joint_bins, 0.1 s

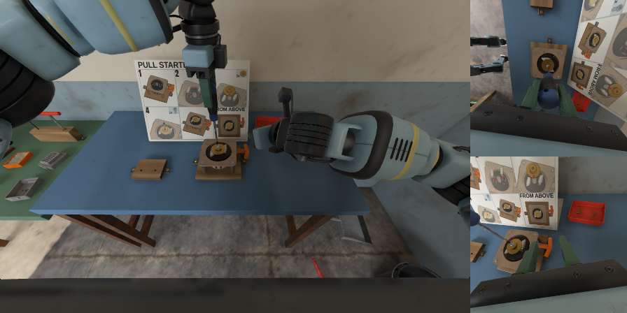R joints 105 37 -78 122 -145 75 65, 563 -72 156, 74 28 -62, 35 -94 0, 40. L joints 135 13 -85 69 101 -103 -41, 574 62 263, 0 -1 -100, 99 -15 1, 33. Torso joints 375. Base. Head 0 50. Camera 203 0 473, 64 0 -76, 0 -100 0

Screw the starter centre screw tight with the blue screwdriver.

128 128 128 128 128 128 128 93 128 128 128 128 129 128 172 55 128 128 128 128 128 128
